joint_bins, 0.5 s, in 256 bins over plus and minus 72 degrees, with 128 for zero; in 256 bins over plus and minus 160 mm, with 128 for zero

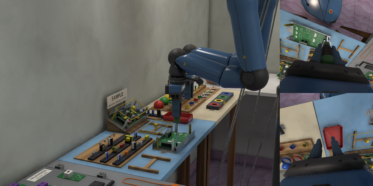R joints 2 -2 100 0 -98 -8, 421 -231 125, 0 0 -100, -10 100 0, 32. L joints -9 -22 125 0 -103 25, 293 179 165, 0 0 -100, -26 96 0, 31. Torso joints 840. Base. Camera -392 1637 650, 49 -84 -24, -86 -50 -1

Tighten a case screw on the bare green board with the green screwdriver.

128 128 129 128 128 128 88 127 128 131 128 125 129 0 128 128 128 128
